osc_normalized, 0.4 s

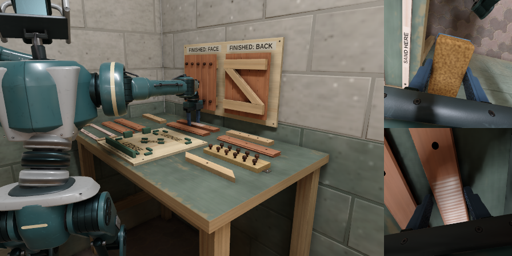R 521 -575 22, 1 -3 -100, 52 -86 3, 55. L 403 79 130, 0 1 -100, -50 87 1, 51. Base. Camera -855 -307 361, 95 -18 -26, -19 -98 -1

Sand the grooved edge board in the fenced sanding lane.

[-0.008, 0.014, 0.001, 0.028, 0.020, 0.004, 0.00, 0.000, 0.000, 0.000, 0.000, 0.000, 0.000, 0.25, 0.000, 0.000, 0.000]
